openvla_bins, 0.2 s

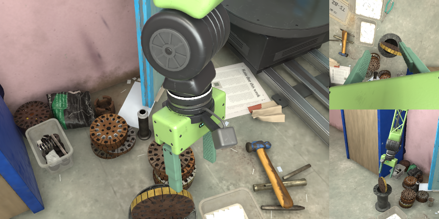R 49 103 543, 9 81 58, -71 46 -53, 76. Camera 880, 0 -63 -78

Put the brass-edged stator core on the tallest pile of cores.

128 131 136 136 103 123 178
